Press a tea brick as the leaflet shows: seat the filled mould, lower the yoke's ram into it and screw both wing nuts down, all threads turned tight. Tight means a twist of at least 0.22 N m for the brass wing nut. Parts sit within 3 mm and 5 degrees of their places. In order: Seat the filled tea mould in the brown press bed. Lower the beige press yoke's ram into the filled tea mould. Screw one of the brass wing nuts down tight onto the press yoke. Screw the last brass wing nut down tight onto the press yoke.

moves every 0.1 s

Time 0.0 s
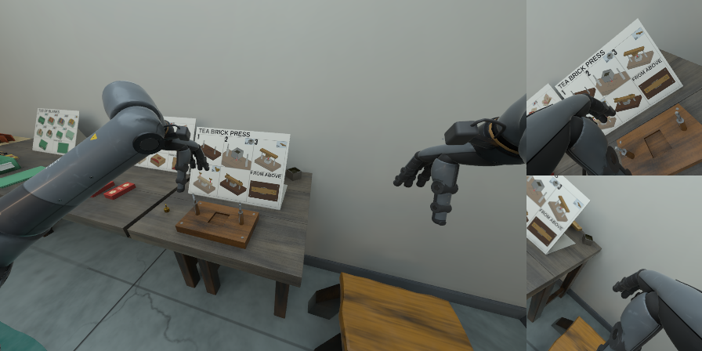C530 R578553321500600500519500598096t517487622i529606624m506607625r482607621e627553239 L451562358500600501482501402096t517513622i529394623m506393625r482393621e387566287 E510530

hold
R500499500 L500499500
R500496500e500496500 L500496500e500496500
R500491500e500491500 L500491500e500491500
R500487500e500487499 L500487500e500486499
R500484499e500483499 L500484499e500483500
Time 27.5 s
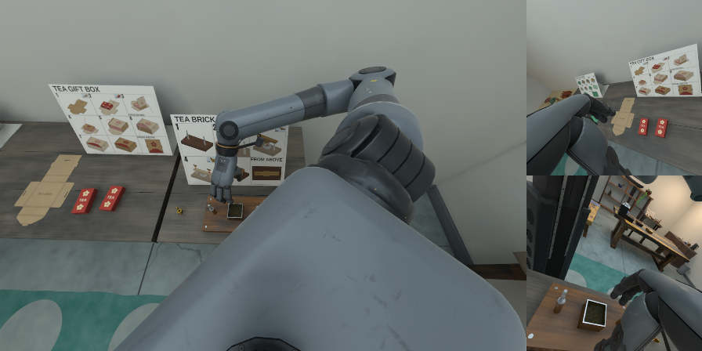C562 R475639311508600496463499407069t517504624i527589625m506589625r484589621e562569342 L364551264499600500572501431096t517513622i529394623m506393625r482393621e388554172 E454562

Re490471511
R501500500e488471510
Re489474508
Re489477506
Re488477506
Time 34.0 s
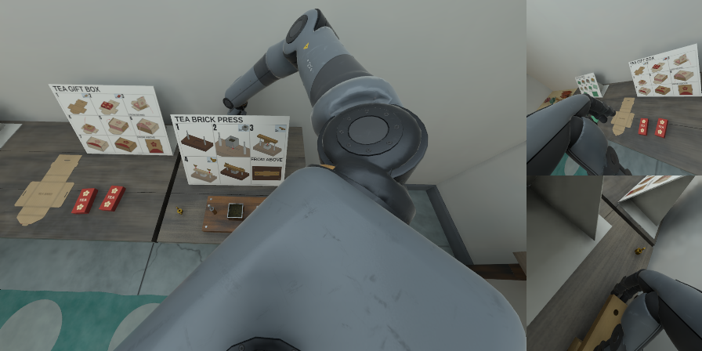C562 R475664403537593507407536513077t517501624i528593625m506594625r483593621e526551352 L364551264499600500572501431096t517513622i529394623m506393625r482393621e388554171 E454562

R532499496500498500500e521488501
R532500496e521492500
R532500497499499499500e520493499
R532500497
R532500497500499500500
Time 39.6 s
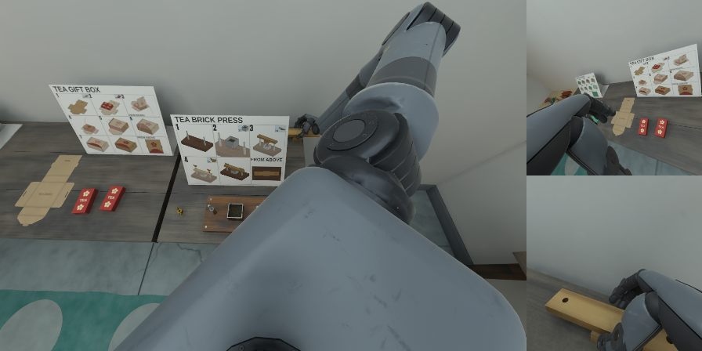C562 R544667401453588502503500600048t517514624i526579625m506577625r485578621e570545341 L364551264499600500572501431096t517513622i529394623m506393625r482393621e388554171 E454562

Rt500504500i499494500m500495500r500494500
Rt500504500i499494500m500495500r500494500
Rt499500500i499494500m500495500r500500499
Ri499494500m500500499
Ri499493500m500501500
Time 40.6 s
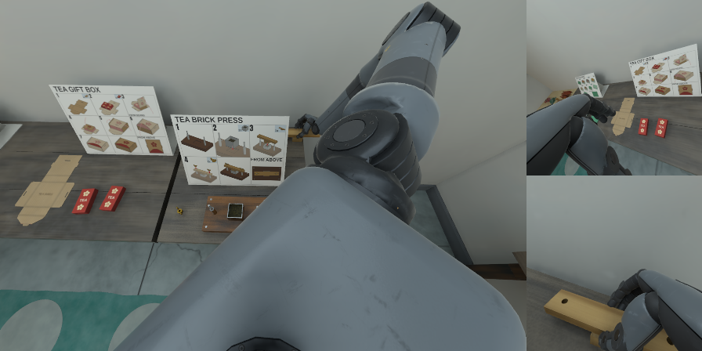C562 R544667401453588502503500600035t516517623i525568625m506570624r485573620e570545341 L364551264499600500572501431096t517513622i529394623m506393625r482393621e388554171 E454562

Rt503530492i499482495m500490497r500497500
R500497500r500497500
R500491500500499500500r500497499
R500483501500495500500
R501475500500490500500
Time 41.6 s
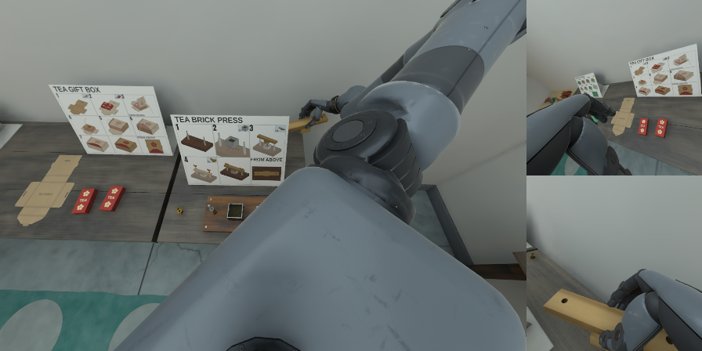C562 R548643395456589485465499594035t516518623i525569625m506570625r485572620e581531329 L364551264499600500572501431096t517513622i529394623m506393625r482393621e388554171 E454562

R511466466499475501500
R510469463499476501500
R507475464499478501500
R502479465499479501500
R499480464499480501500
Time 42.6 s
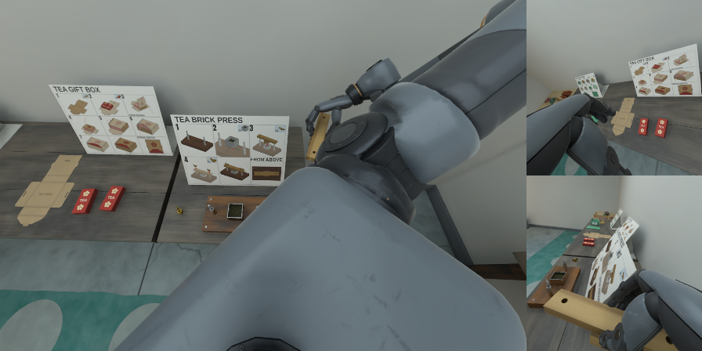C562 R547617352485589457406500533035t516518623i525569625m506570625r485572620e586511310 L364551264499600500572501431096t517513622i529394623m506393625r482393621e388554171 E454562

R474481455499474501500
R471482457499474501500t505529492m500489496r500498500
R468484459499474501500e500496493
R465486459499474500500e501502498
R462488461499474500500
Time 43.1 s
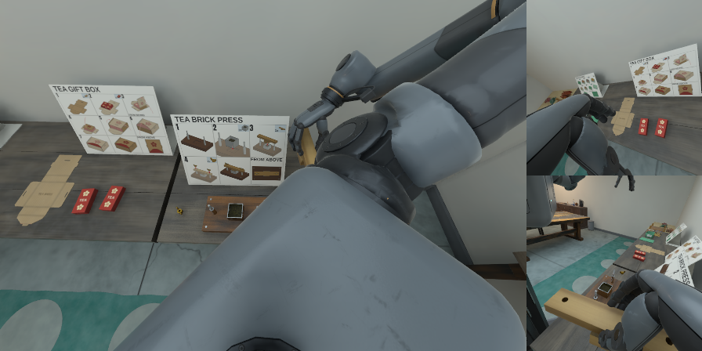C562 R534609330505589454401500489034t517519623i525569625m506570625r485571620e585507305 L364551264499600500572501431096t517513622i529394623m506393625r482393621e388554171 E454562

R460490463499474501500
R458493465499474501500
R457497468499475500500
R455501470500475500500
R454505473500475501500
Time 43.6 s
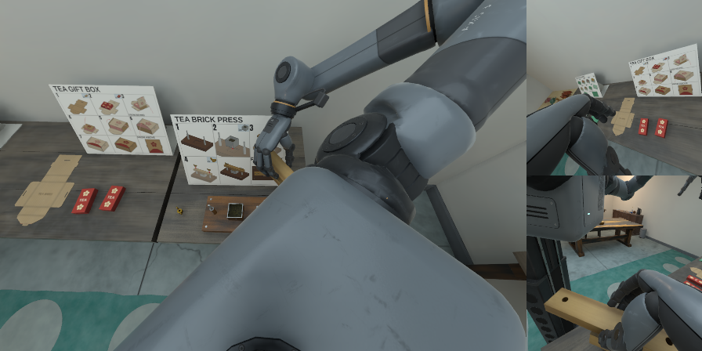C562 R508606310529588463421501439034t517519623i525569625m506570625r485571620e581518323 L364551264499600500572501431096t517513622i529394623m506393625r482393621e388554172 E454562

R454510476500475501500
R454516479500475501500e452575553
R455523482500475501500e437569542
R458530485500475500500t502529493i498481494e431558529
R463536488500475501500
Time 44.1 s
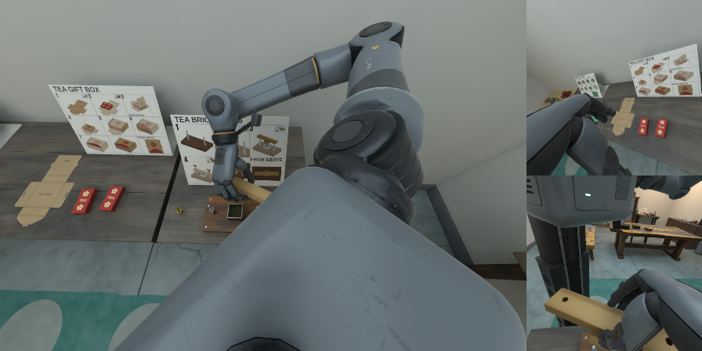C562 R484617300543588481458501409034t517518623i525569625m506570625r485571620e553556348 L364551264499600500572501431096t517513622i529394623m506393625r482393621e388554171 E454562

R470539492500475501500
R479541495500477501500
R488537498500481501500
R495527499500488501500
R499516499500495501500
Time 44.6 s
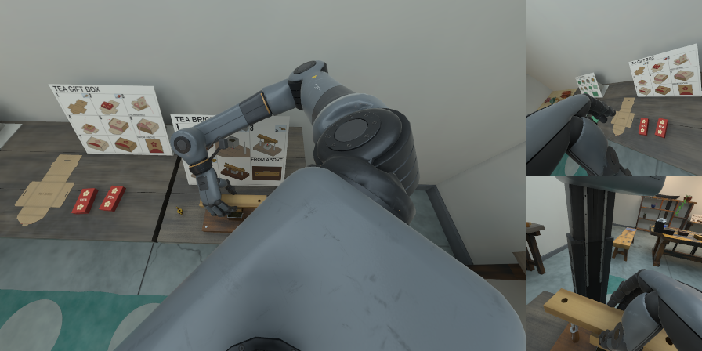C562 R474638298547588498495500400035t516518624i525569625m506570625r485571620e528572348 L364551264499600500572501431096t517513622i529394623m506393625r482393621e388554171 E454562

hold
hold
R500499500
hold
R499500500
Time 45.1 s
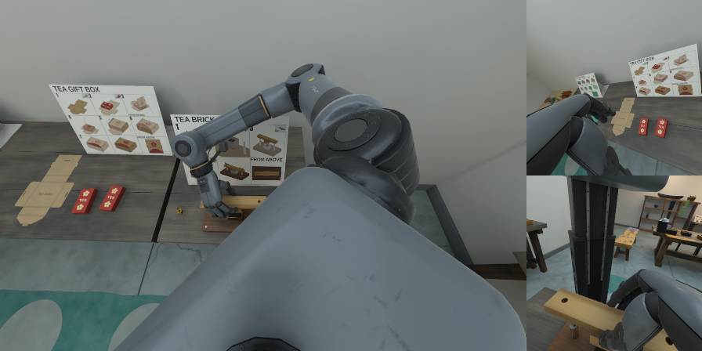C562 R474639298547588498496500400035t516518624i525569625m506570625r485571620e527573348 L364551264499600500572501431096t517513622i529394623m506393625r482393621e388554171 E454562

R498502500499500501500
R497503499499501501500
R497504499499501501500
R497504500499501501500
R498504500499501501500
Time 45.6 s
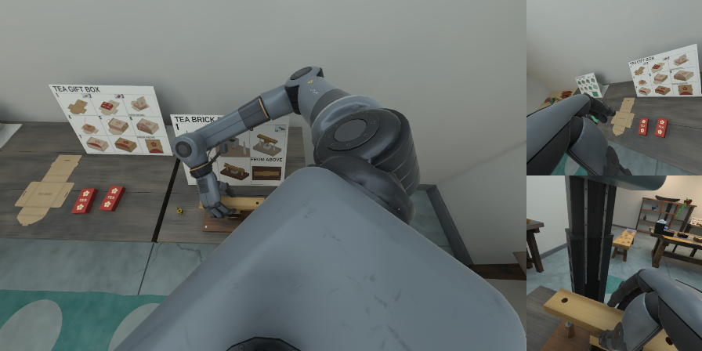C562 R472642298545589496495498400035t516518624i525569625m506570625r485571620e527574347 L364551264499600500572501431096t517513622i529394623m506393625r482393621e388554171 E454562

R498503500499501501500t504529492m500489496
R499504500
R500505500
R500505499
R500505499
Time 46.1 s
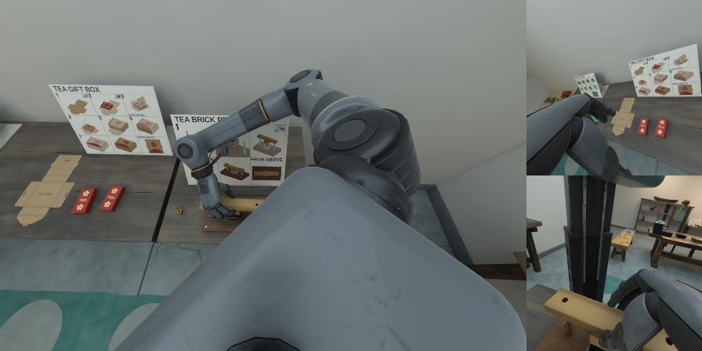C562 R472644298545589495494498400035t517518624i525569625m506570625r485571620e527576347 L364551264499600500572501431096t517513622i529394623m506393625r482393621e388554171 E454562

R500505500
R500505500
R500505500
R500505500
R500505500
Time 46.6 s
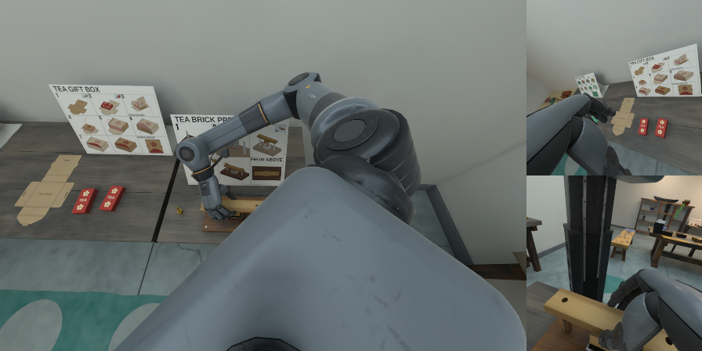C562 R472647298545589495494498400035t517518624i525569625m506570625r485571620e526577346 L364551264499600500572501431096t517513622i529394623m506393625r482393621e388554171 E454562

R500504500
R500504500
R500505500
R500505500
R500505500
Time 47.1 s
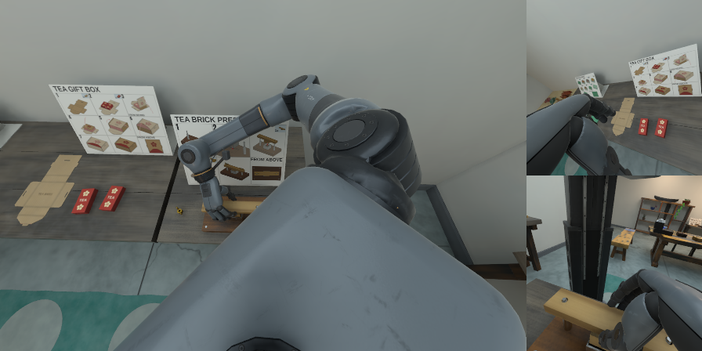C562 R472650298545589495494498400035t517518624i525569625m506570625r485571620e526578345 L364551264499600500572501431096t517513622i529394623m506393625r482393621e388554171 E454562

R500505499
R500505499
R499505500
R499505500
R499504500500500501500
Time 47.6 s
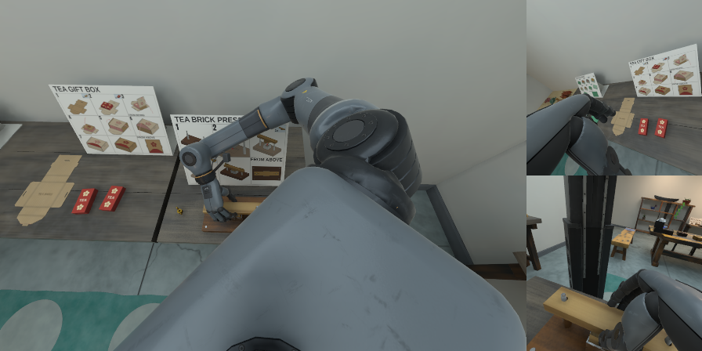C562 R472653298545589495494498400035t517518624i525569625m506570625r485571620e525580345 L364551264499600500572501431096t517513622i529394623m506393625r482393621e388554171 E454562

R499504500
R499505499
R499504499
R500502500
hold
hold
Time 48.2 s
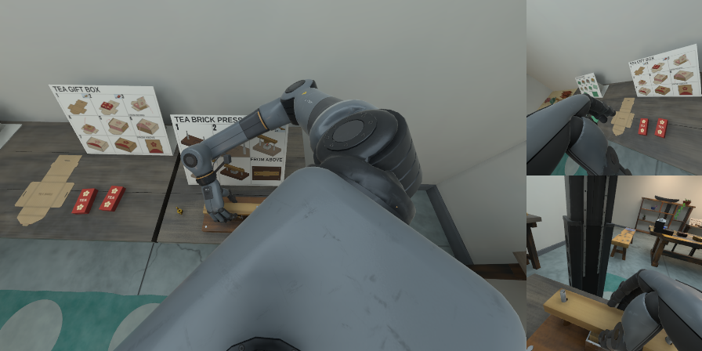C562 R472655298544590495494497400035t517518624i525569625m506570625r485571620e525581344 L364551264499600500572501431096t517513622i529394623m506393625r482393621e388554171 E454562

hold
Lm500512501r501507501
Lm500543489r503532498
Li500501500m500559465r505561475
Lm500545456r504557450
Lm500522465r502533453
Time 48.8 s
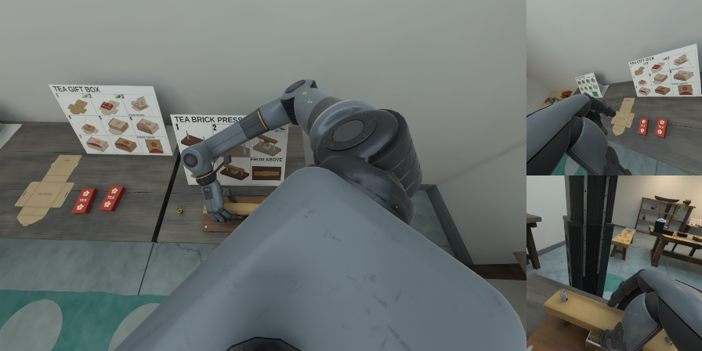C562 R472655298544590495494497400035t517518624i525569625m506570625r485571620e525581344 L364551264499600500572501431072t517513622i529395624m506453588r487458586e388554171 E454562

hold
Lm500502493r500502491
Lm500500495r500500495
Rt501517497i499489497m500493498 L501503501500501500500t500495501i499510501r500499496
Rt500502500i500499500m500499500r500499500 L505510504500503500500t500490502i499515502
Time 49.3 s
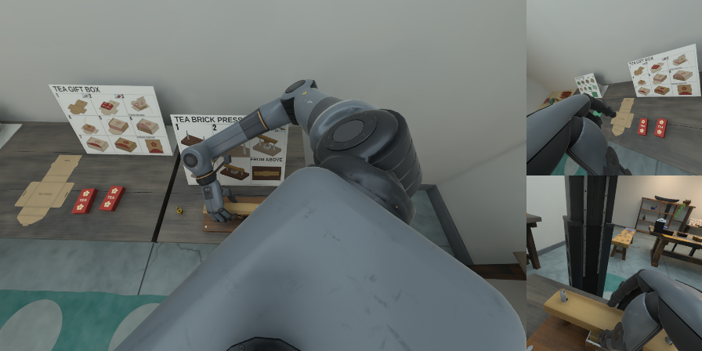C562 R472655298544590495494497400035t517518624i525569625m506570625r485571620e525581344 L364552265499600500571501430066t517510623i528401624m506456575r487460567e388555171 E454562

Rt500499500i500501500m500501500r500501500 L510519508500506500500t500490501i499515501
R499500500t500499500i500502500m500502500r500502500 L515529512500510500500t500488500i499513500
Rt500499500i500502500m500503500r500503500 L519537515500513500500t500488500i499511500
R500499500t500498500i500502500m500503500r500504500 L521541517500516500500t500487500i499512500
R501496500t500494500i501509500m500508500r499508500 L522542517500518499500t500486500i500505500
